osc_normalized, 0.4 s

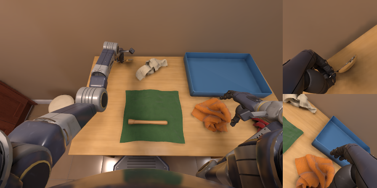R 304 -361 1036, 0 0 -100, 100 0 0, 96, tips 15 -12 123, 21 106 124, 4 106 125, -13 107 122, -28 104 102. L 731 136 883, 2 0 -100, -100 0 -2, 0, tips 16 -43 123, 21 -54 125, 4 -52 124, -13 -49 121, -28 -51 110. Base. Head 0 60. Camera 101 -1 1522, 50 0 -87, 0 -100 0

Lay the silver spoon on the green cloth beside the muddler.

[0.000, 0.000, 0.000, 0.000, 0.000, 0.000, -1.00, 0.000, 0.000, 0.000, 0.000, 0.000, 0.000, 0.000, 0.000, 0.000, 0.000, 0.000, 0.000, 0.000, 0.000, 0.000, -0.025, -0.002, 0.141, 0.000, 0.000, 0.000, 1.00, 0.000, 0.000, 0.000, 0.000, 0.000, 0.000, 0.000, 0.000, 0.000, 0.000, 0.000, 0.000, 0.000, 0.000, 0.000, 0.000, 0.000, 0.000, 0.000, 0.000]
